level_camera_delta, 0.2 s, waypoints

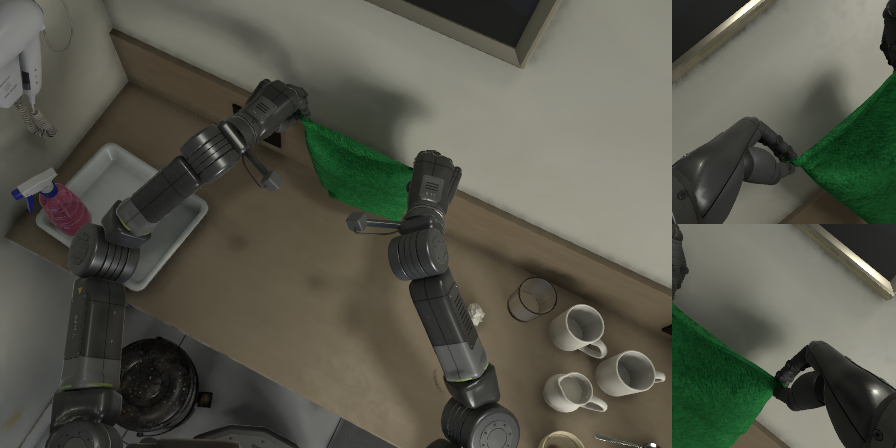R 212 928 503, 15 81 56, 21 -58 78, 0, tips 16 37 125, 25 47 125, 8 49 127, -10 43 56, -22 42 51. L -6 928 612, 37 81 46, -51 59 -63, 0, tips 15 -37 126, 26 -50 125, 9 -52 127, -10 -42 56, -22 -42 51. Camera 1258, 6 92 39, 100 -6 0

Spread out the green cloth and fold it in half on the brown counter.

R500500500t502524490i496490496m497488493r500500500l500500500 L500500500t503472489i494512495m497513493r500500500l500500500
